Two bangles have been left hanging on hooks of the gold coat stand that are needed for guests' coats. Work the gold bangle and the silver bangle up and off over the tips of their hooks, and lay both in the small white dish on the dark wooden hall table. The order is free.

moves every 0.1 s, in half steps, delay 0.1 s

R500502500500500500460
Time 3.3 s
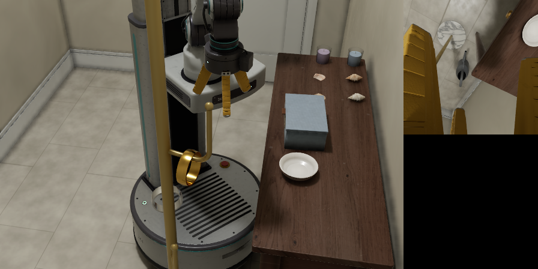C538 R506664494500600500582500557101e499601560

R497496488496494499460
R491490469487486499460
R488484456479480500500
R485480448475476501500
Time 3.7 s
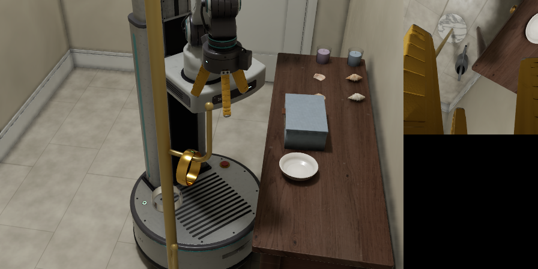C538 R505663490501600494578503562098e498601559

R485478446473476501460
R483480447474476503460
R483478447474474505460
R485478446475474507500
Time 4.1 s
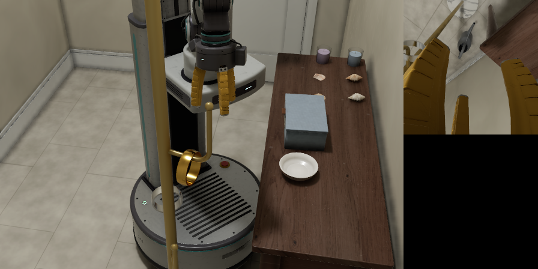C538 R501658478502597475565518574066e497601559

R485480446476476509500
R483480447476478509500
R483482449476478511500
R485482448474476511500
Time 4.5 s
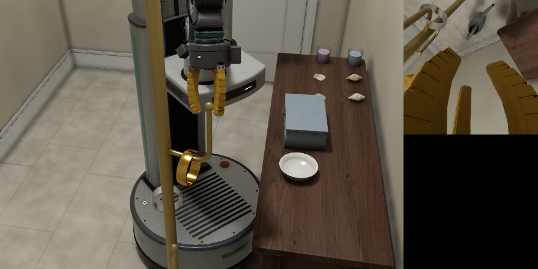C538 R498653466501591459549536580040e495602558

R485482448475478513500
R485484448475478515500
R485488448475480515500
R485488448476480517500
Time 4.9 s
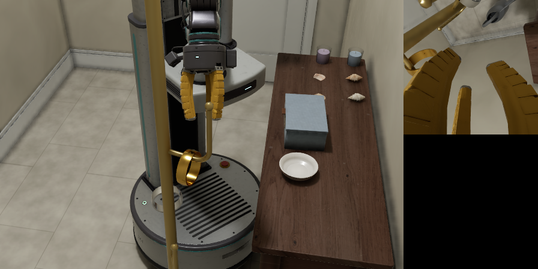C538 R495649455501582443530555578040e494603556

R485494446476480519500
R487500446476482519500
R491508453480484516500
R494516462483488515500
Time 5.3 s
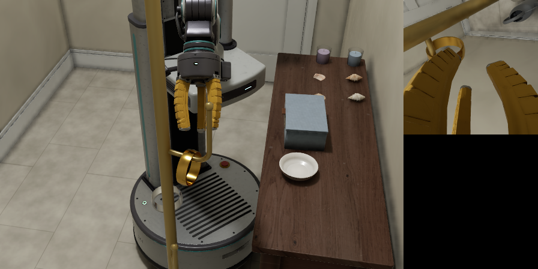C538 R492647443499571430510570571040e493605553

R497514476488492510500
hold
R500502500
hold
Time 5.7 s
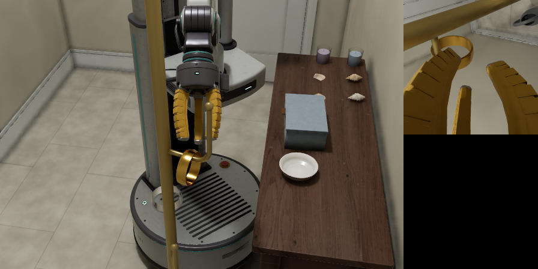C538 R492649439499566425502575566040e493607551

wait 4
R500504500
hold
hold
R501504498
R501516483
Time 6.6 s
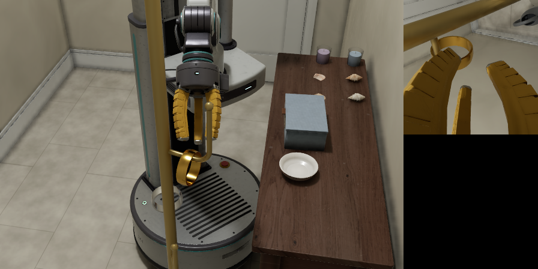C538 R492650439499566425503575566040e493607551

R502528468
R500534465
R502530468498500501500
R501526473
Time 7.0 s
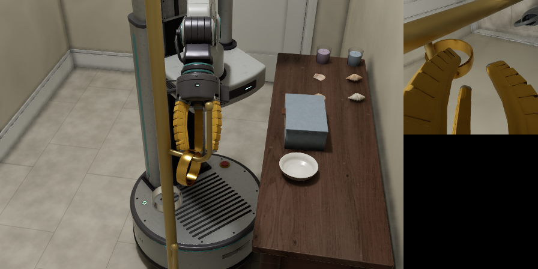C538 R492654433499566425503575566040e493612545

R499522475
R500520477
R501518481
R501512489
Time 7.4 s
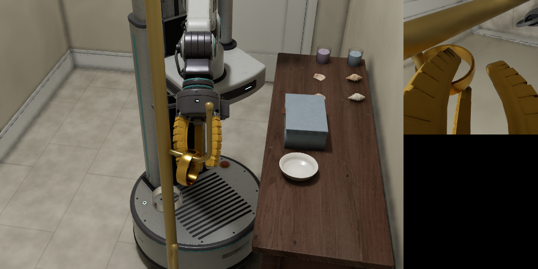C538 R492659428499566425502575566040e493618540

hold
hold
R500502500500500500460
hold
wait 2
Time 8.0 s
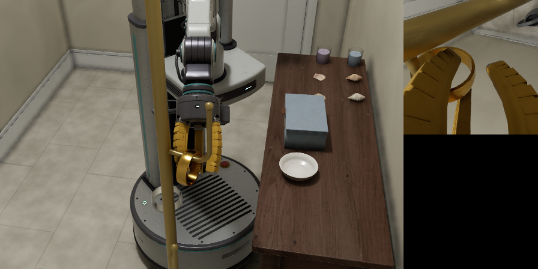C538 R492660426499566425502575566040e493619539

hold
hold
hold
hold
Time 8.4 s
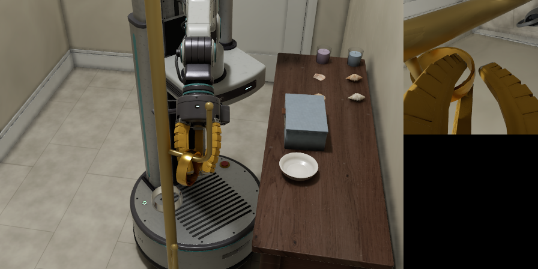C538 R492660426499566425502575566017e493619539

hold
hold
hold
hold
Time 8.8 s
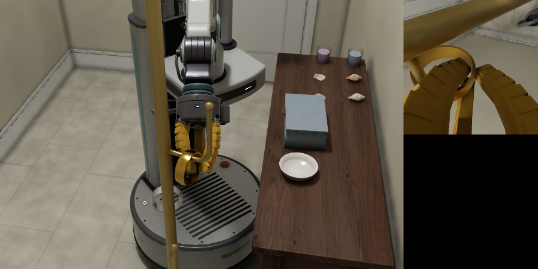C538 R492660426499566425502575566007e493619539

R510494499492504494500
R520484497486508485500
R525478493480512481500
R526478491477512477500
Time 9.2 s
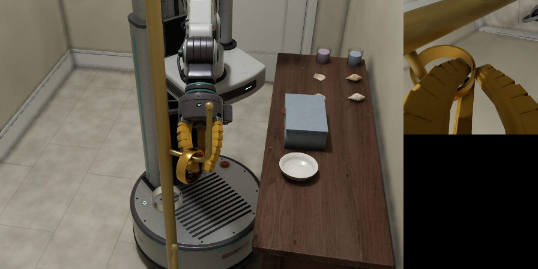C538 R494659426500562421508578561007e494618540

R528480490476512475500
R526482489476510474500
R523484487476510474500
R521484488476508474500
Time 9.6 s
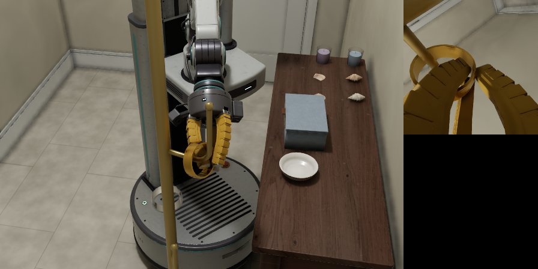C538 R499654423503547412528584546007e496615543

R518484489477508471500
R516486491479508471500
R514486492481506470500
R514484492481506470500
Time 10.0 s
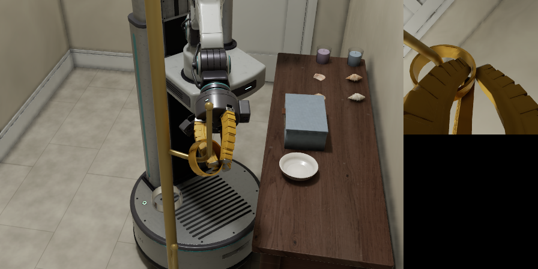C538 R503650421505530405549582529007e497615543

R512484492481504470500
R511484495481504470500
R509484495481502468500
R507482496481502468500
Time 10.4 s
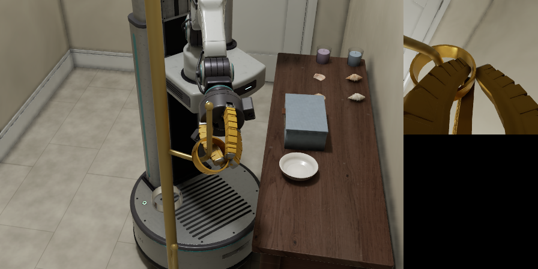C538 R506646419507515401568572515006e498616542

R507478496483500468500
R505474496483500469500
R503470497483498469500
R502466499483498468500
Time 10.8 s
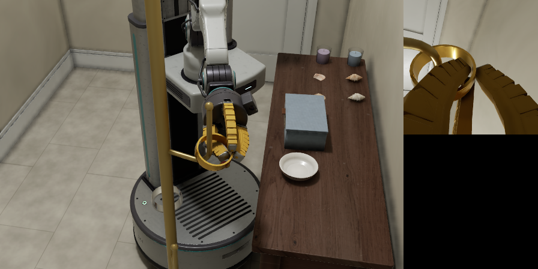C538 R507641418507499400583555506006e498617541

R502456499483496469500
R500448500484496471500
R499440502485496477500
R497438503489498482500
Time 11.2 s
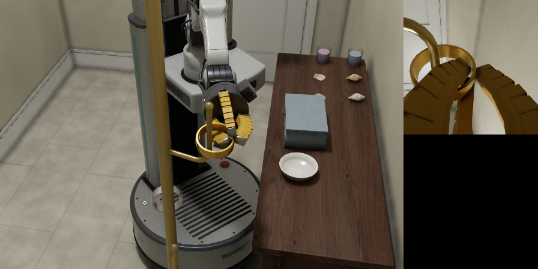C538 R508631418507485401594534502006e498618540

R497436503492498486500
R499436502493498490500
R501436502493498491500
R499438502496498493500
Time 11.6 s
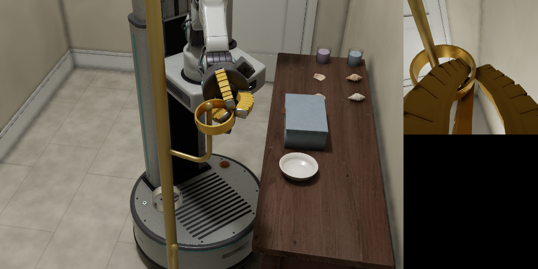C538 R507617419507477403597523502006e498616542

R496440501498498494500
R496444501498500494500
R498468501
R498492501499500498500
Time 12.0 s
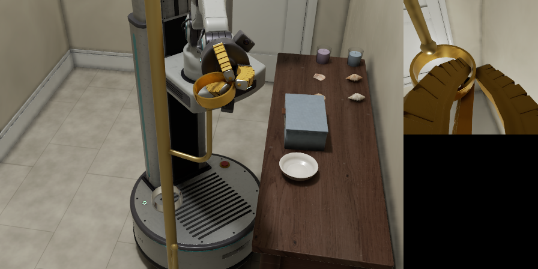C538 R507603419507474404598518502006e498614544

hold
hold
R511488526506496490500
R521474554511490480500
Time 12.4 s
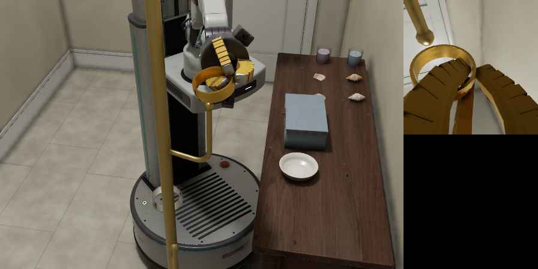C538 R506602419507474404598517502006e498614544

R527478567515488473500
R528500563519488470500
R531518560519488470500
R533530557519488470500
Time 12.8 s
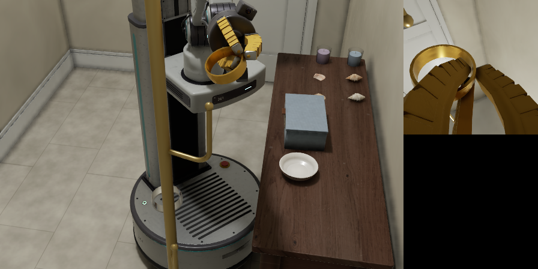C538 R512599432510482402599498511006e499602557

R532542553519490470500
R534548553519490470500
R533556551520490469500
R532562547521492471500
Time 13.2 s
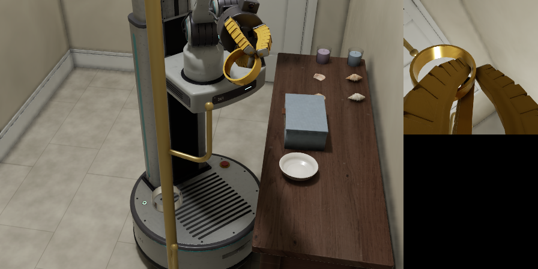C538 R519607444515493401595473517006e499596568

R532566547521492471500
R532568547521494471500
R534572547523494471500
R533576545523494471500
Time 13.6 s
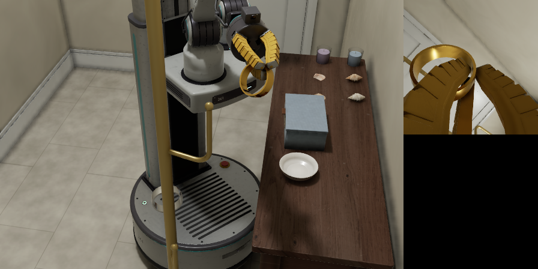C538 R525621455521504402585450516006e500593574

R533576545523496471500
R533578545523496473500
R533578545523496473500
R533580545525498472500
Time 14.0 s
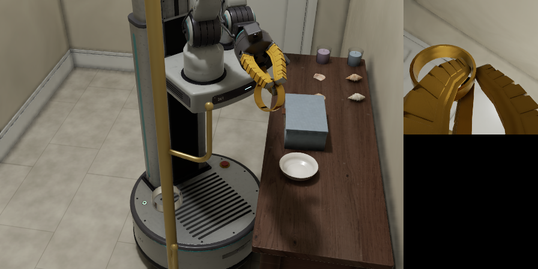C538 R532637465526515405571430508006e501592577

R533582545525498472500
R534582547526498474500
R534584547526500474500
R533584545526500474500
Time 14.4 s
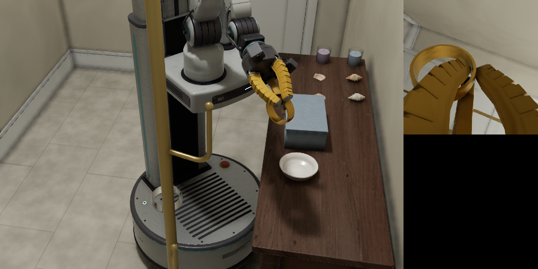C538 R539654475532527409554416495006e504593576

R533584545528502475500
R531584545528502475500
R533584545528504475500
R533586543529504477500
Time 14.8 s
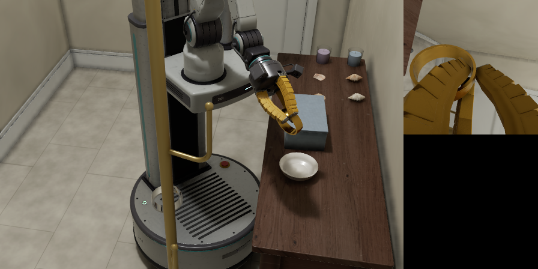C538 R546672485537538415537410476006e508596571

R531584543529506479500
R531584543529506479500
R531584543529508479500
R530584541530508481500
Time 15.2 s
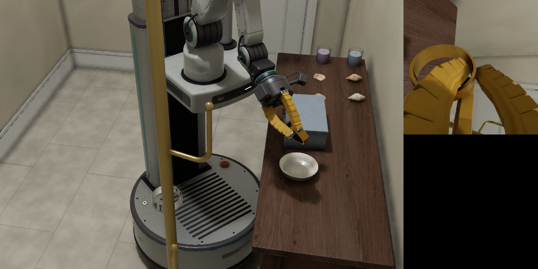C538 R553691494541549423520413455006e515601565

R527582538530510481500
R524578535530512481500
R521574529531514483500
R515566523529516486500
